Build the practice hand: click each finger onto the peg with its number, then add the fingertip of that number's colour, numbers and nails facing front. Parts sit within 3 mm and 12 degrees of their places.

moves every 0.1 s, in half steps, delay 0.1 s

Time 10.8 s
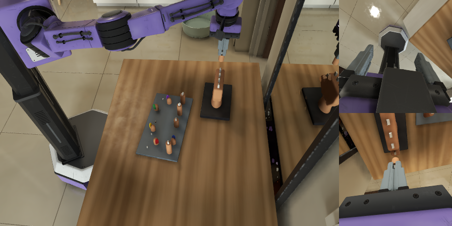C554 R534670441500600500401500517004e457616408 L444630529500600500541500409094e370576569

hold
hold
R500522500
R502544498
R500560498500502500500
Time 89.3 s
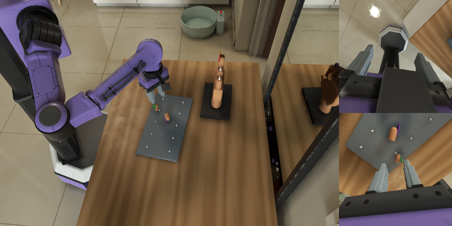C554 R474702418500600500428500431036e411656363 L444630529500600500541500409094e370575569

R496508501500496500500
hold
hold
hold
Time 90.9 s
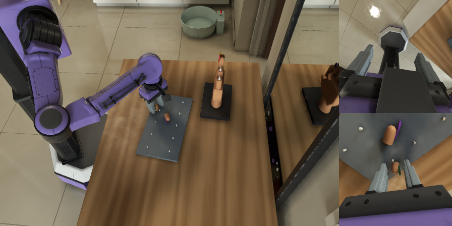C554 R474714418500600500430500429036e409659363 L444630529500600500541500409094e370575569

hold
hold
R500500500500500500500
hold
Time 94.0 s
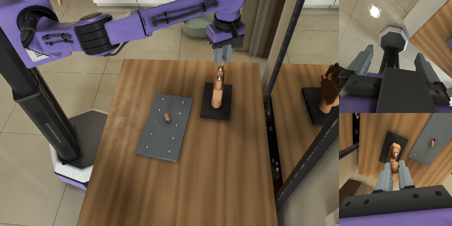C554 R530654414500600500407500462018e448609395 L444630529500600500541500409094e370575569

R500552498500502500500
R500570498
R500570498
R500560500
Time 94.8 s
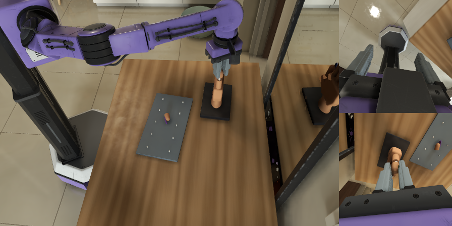C554 R530668414500600500407500463018e449615392 L444630529500600500541500409094e370575569

R500520500
R500524500
R500526500
R500530498
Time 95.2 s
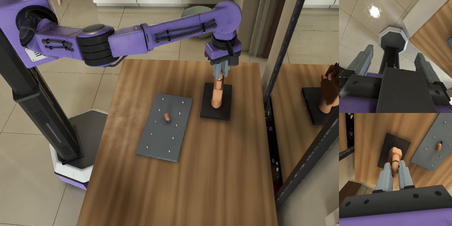C554 R530669414502600500407502463018e449615391 L443629529500600500541500409094e370575569

R500532498
hold
hold
R500526498
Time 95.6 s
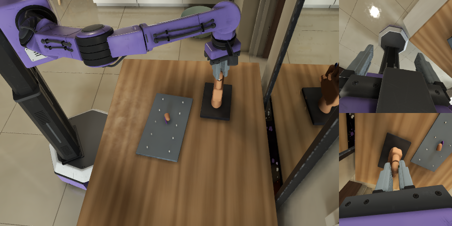C554 R530669414503600500407502463018e449615391 L443629529501600500541500409094e370575569

R500522498
R500520498
R500518500
R500516500
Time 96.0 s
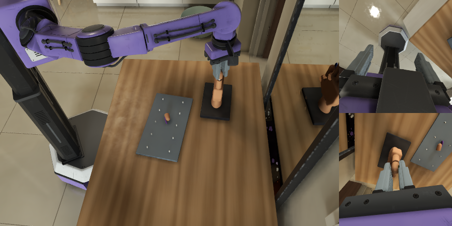C554 R530669414502600500407502463018e449615391 L443630529500600500541500409094e370575569

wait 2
R500504500
R500494500501502504500
R500488500501516504500
R500486500500530502500
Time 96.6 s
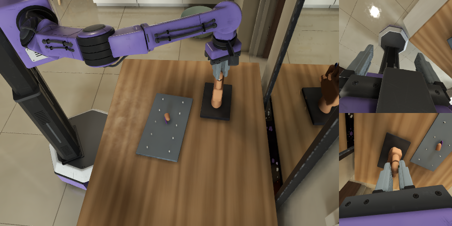C554 R530669414500600500407500464018e449615392 L444630529500600500541500409094e370575569

R498484500500544500500
R498488500500548500500
R498492500500550500500
R500496500500552500500
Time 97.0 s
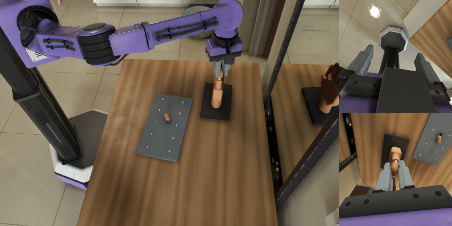C554 R530667414500600500401500485018e449614392 L444630529500600500541500409094e370575569

R500498500500552500500
R500498500500550500500
R500498500500536500500
hold
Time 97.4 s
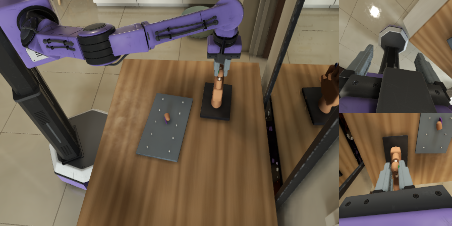C554 R530666414500600500401500512018e449614392 L444630529500600500541500409094e370575569

R500500500
hold
hold
hold
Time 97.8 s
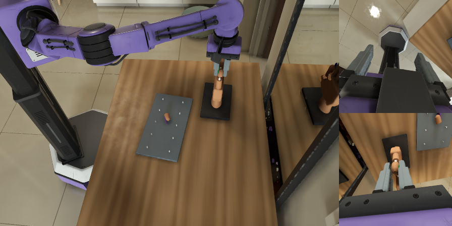C554 R530666414500600500402500518018e449614392 L444630529500600500541500409094e370575569

R498510500
R498518500
R498524500
R498522500
R500518500
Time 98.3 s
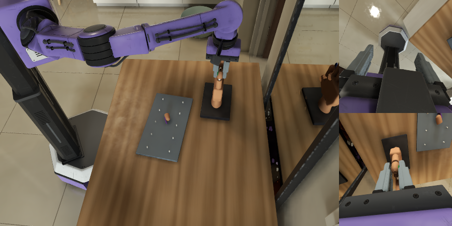C554 R530669414500600500402500518018e449615391 L444630529500600500541500409094e370575569

R498516500
R498518500
R500520500
R500520498
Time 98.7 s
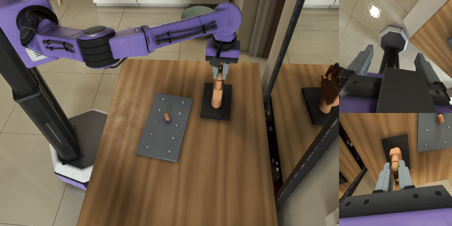C554 R530671414501600500402501518018e449616391 L444630529500600500541500409094e370575569

R500518498
hold
hold
R500508498
R500504498
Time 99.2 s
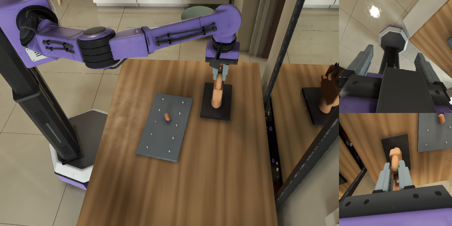C554 R530671414501600500402501518018e449616391 L444630529500600500541500409094e370575569

R500500498
R500498500
hold
hold
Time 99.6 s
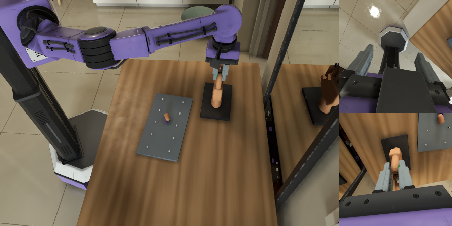C554 R530671414500600500402500518018e449616391 L444630529500600500541500409094e370575569

hold
hold
R500498500500498500512
hold
hold
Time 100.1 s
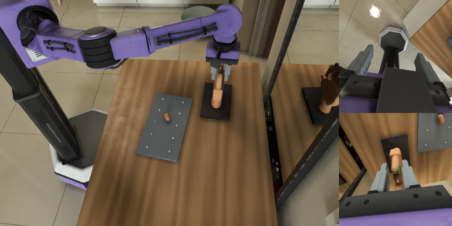C554 R530671414500600500401500517030e449616391 L444630529500600500541500409094e370575569

hold
R498498500
R498484500
R498466500
R498438498
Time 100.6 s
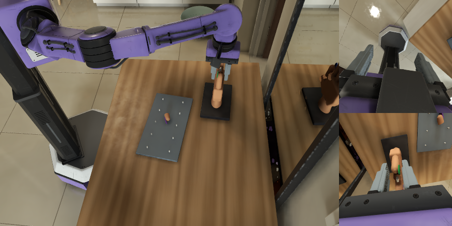C554 R530669414500600500401500517030e449615391 L444630529500600500541500409094e370575569

R489422498500500500506
R458436488506498499500
R420470482514492500500
R393518476525486502500
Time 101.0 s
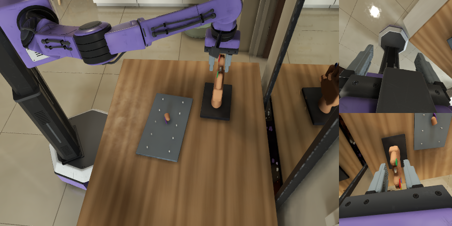C554 R523660412500600504401500515036e445613387 L444630529500600500541500409094e370575569

R383554476535480503500
R385582480541478502500
R389594487543476501500
R395602490543476501500
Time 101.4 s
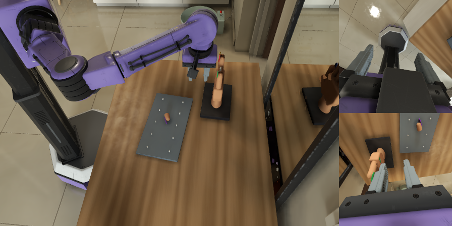C554 R508669409499598521400498505036e430630369 L444630528500600500541500409094e370575569

R397606492543474503500
R403612489545474503500
R411616488545476503500
R424612492543476503500
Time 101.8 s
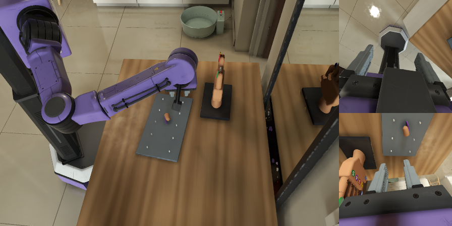C554 R491688407493589545401497489036e416653364 L444630529500600500541500409094e370575569

R441602495541478502500
R457584499536480500500
R474566500531484501500
R486542502520488501500
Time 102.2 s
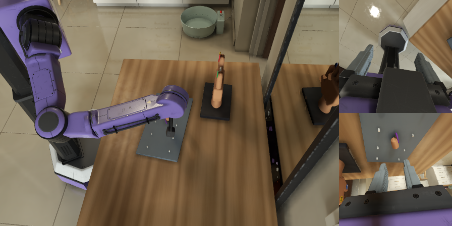C554 R485701406486578561402499478036e409663365 L444630529500600500541500409094e370575569

hold
hold
hold
hold
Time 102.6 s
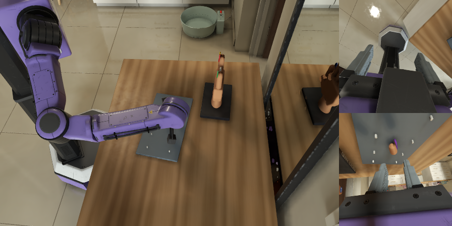C554 R484703406485576563403500476036e409663365 L444630529500600500541500409094e370575569

R500516498500504500500
R501534496500506500500
R501548496
R502550498500504500500
R500544500
